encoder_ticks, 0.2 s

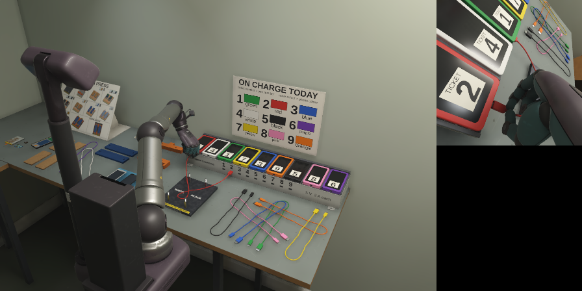R joints -34 66 -24 34 -2 102 115, 627 215 887, -10 12 -99, -14 -98 -10, 0, tips 15 39 107, 19 51 109, 7 46 63, -10 43 56, -22 42 51. Torso joints 595. Base. Camera -627 -622 1802, 76 42 -49, 48 -88 0
1658,2800,1770,2439,2023,3212,3358,0,15,39,107,19,51,109,7,46,63,-10,43,56,-22,42,51,595,0,0,2048

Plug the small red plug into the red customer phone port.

1671,2820,1771,2392,2024,3234,3353,0,20,62,90,24,31,91,7,45,63,-10,43,56,-22,42,51,595,0,0,2048
